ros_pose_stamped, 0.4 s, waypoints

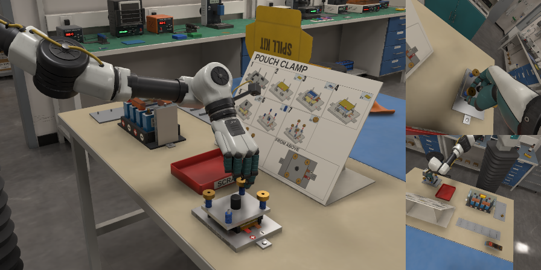R 208 -808 75, 0 0 -100, -59 -81 0, 11, tips 14 28 124, 16 65 125, 7 45 69, -10 41 63, -22 40 56. Base. Camera -525 -1067 514, 83 40 -40, 43 -90 -1
pose: {position: {x: 0.2082, y: -0.8081, z: 0.0751}, orientation: {x: 0.951, y: -0.311, z: 0.000, w: 0.002}}
gripper: {position: 0.0115}
thumb: {thumb_x: 0.0137, thumb_y: 0.0283, thumb_z: 0.1242}
index: {index_x: 0.0159, index_y: 0.0648, index_z: 0.1253}
middle: {middle_x: 0.0066, middle_y: 0.0448, middle_z: 0.0690}
ring: {ring_x: -0.0097, ring_y: 0.0410, ring_z: 0.0627}
little: {little_x: -0.0217, little_y: 0.0403, little_z: 0.0559}
base: {forward: 0.0000, left: 0.0000, turn_left: 0.000}

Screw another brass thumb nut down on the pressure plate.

pose: {position: {x: 0.2089, y: -0.8086, z: 0.0763}, orientation: {x: 0.951, y: -0.309, z: 0.002, w: 0.000}}
gripper: {position: 0.0164}
thumb: {thumb_x: 0.0060, thumb_y: 0.0255, thumb_z: 0.1242}
index: {index_x: 0.0230, index_y: 0.0673, index_z: 0.1254}
middle: {middle_x: 0.0066, middle_y: 0.0448, middle_z: 0.0682}
ring: {ring_x: -0.0097, ring_y: 0.0410, ring_z: 0.0619}
little: {little_x: -0.0214, little_y: 0.0403, little_z: 0.0554}
base: {forward: 0.0004, left: 0.0007, turn_left: 0.001}
